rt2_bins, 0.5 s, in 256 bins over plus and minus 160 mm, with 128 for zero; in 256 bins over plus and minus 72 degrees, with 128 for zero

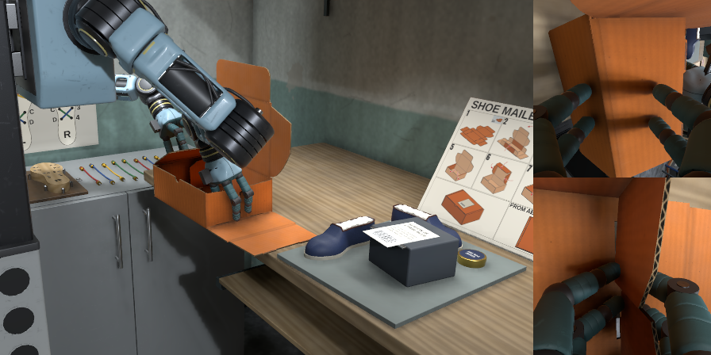R 373 -128 891, 28 -28 -92, 4 -95 30, 0, tips 19 -8 129, 19 7 130, -19 9 131, -19 -5 128. L 368 113 968, 13 -75 -65, -9 -66 75, 56, tips 19 36 131, 19 -36 131, -19 -36 131, -19 36 131. Base. Camera -276 -1204 1376, 53 79 -31, 83 -55 1

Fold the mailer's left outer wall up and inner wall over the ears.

0 128 128 128 128 128 128 255 128 128 128 128 128 128 128 128 128 128 128 128 128 122 118 158 124 133 126 128 128 128 128 128 128 128 128 128 128 128 128 128 128 128
